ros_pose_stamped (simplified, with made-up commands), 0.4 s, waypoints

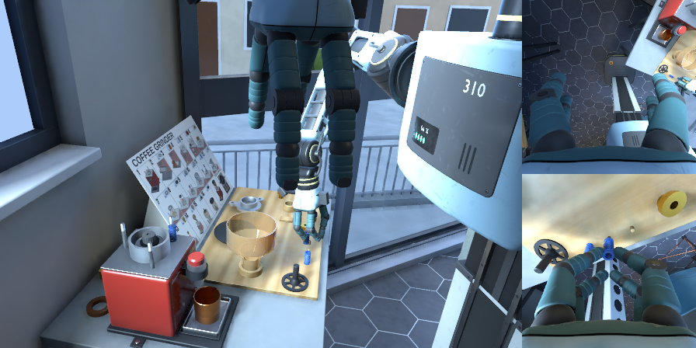R 172 -341 66, -15 15 -98, -72 -69 0, 11, tips 19 -14 131, 19 13 131, -19 8 129, -19 -8 129. L 382 151 506, 0 0 -100, 0 -100 0, 112, tips 19 66 131, 19 -66 131, -19 -66 131, -19 66 131. Base. Camera 460 435 605, -17 -89 -42, -98 17 3
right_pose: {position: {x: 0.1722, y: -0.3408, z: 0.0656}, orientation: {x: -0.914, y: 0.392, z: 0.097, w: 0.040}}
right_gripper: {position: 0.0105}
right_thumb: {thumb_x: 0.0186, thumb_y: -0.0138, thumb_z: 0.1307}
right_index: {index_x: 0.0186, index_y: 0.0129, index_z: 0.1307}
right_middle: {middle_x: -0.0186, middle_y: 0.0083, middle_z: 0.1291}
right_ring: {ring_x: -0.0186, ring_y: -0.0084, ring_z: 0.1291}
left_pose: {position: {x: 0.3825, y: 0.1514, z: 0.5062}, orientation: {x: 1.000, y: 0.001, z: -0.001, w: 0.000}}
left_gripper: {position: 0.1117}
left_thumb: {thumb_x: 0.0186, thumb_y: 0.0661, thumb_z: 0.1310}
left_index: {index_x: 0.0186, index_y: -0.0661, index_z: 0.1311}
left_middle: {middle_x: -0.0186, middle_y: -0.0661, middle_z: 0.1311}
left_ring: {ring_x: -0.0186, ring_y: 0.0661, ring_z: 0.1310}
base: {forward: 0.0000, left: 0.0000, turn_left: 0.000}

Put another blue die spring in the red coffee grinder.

right_pose: {position: {x: 0.2545, y: -0.3971, z: 0.0870}, orientation: {x: -0.800, y: 0.591, z: 0.081, w: 0.061}}
right_gripper: {position: 0.0000}
right_thumb: {thumb_x: 0.0187, thumb_y: -0.0105, thumb_z: 0.1293}
right_index: {index_x: 0.0186, index_y: 0.0077, index_z: 0.1287}
right_middle: {middle_x: -0.0186, middle_y: 0.0086, middle_z: 0.1289}
right_ring: {ring_x: -0.0186, ring_y: -0.0087, ring_z: 0.1289}
left_pose: {position: {x: 0.3824, y: 0.1517, z: 0.5062}, orientation: {x: 1.000, y: 0.001, z: -0.001, w: 0.000}}
base: {forward: 0.0007, left: 0.0004, turn_left: 0.000}
